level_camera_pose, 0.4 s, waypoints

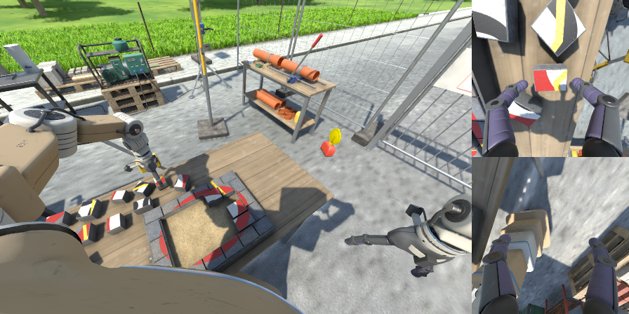R 380 477 90, 0 100 0, 88 0 -47, 126, tips 0 -74 146, 0 74 147. L -372 621 441, 0 100 0, -61 0 79, 73, tips 0 44 146, 0 -46 147. Base. Camera 1484, 0 73 68, 100 0 0
R595619273500600500588500453126t500500500i500500500 L407655360500600500439500579073t500500500i500500500 B500500500

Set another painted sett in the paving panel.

L407660360500600500439500579058t500495500i500509500 B500501500
